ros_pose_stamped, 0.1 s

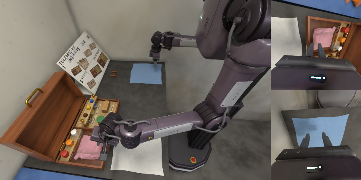R 310 -265 892, 0 0 -100, -8 100 0, 43. L 514 370 906, 39 3 -92, 92 3 40, 14. Base. Camera 295 560 1508, 15 -66 -74, -99 -16 -5
right_pose: {position: {x: 0.3100, y: -0.2649, z: 0.8925}, orientation: {x: -0.038, y: 0.999, z: -0.002, w: 0.001}}
right_gripper: {position: 0.0433}
left_pose: {position: {x: 0.5140, y: 0.3704, z: 0.9058}, orientation: {x: 0.678, y: 0.707, z: 0.152, w: 0.133}}
left_gripper: {position: 0.0143}
base: {forward: 0.0000, left: 0.0000, turn_left: 0.000}

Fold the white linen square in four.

right_pose: {position: {x: 0.3103, y: -0.2646, z: 0.8926}, orientation: {x: -0.038, y: 0.999, z: -0.001, w: 0.000}}
left_pose: {position: {x: 0.4993, y: 0.3817, z: 0.9112}, orientation: {x: 0.684, y: 0.713, z: 0.114, w: 0.104}}
left_gripper: {position: 0.0263}
